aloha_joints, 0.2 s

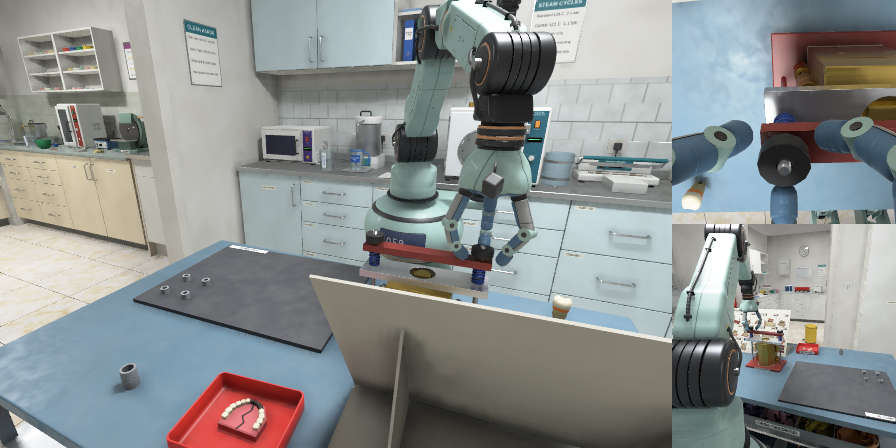R joints -23 37 70 -2 68 144, 555 229 1061, 0 0 -100, -51 -86 0, 44, tips 0 -30 146, 26 15 146, -26 15 146. Torso joints 308. Base. Camera 1071 222 1262, -86 -39 -32, -41 91 0
[-0.394, 0.649, 1.228, -0.040, 1.182, 2.518, 0.31, 0.000, -0.030, 0.146, 0.026, 0.015, 0.146, -0.026, 0.015, 0.146, 0.308, 0.000, 0.000, 0.000]

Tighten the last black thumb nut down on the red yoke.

[-0.394, 0.648, 1.229, -0.042, 1.180, 2.058, 0.31, 0.000, -0.030, 0.147, 0.026, 0.015, 0.146, -0.026, 0.015, 0.146, 0.308, 0.000, 0.000, 0.000]
